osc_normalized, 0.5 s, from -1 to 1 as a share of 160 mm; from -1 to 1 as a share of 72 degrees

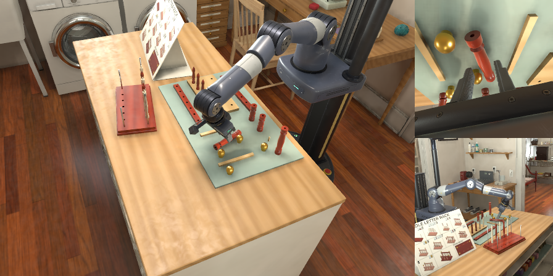R 593 235 56, -41 -14 -90, 30 -95 1, 36. Base. Camera 1029 966 891, -32 -63 -71, -91 41 4

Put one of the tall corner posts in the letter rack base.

[-0.033, -0.009, -0.068, 0.000, 0.000, 0.000, 0.35, 0.000, 0.000, 0.000]
